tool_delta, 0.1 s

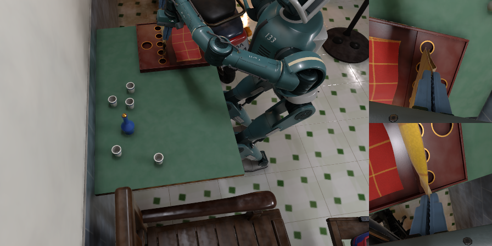R -102 909 1203, -24 97 -3, -96 -24 -13, 2. L -74 908 989, -24 97 -4, -96 -24 -14, 2. Base. Camera 1067, 1 86 51, 100 -1 0

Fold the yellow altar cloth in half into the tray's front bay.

R500500500500500500501 L500500500500500500498 B500500500
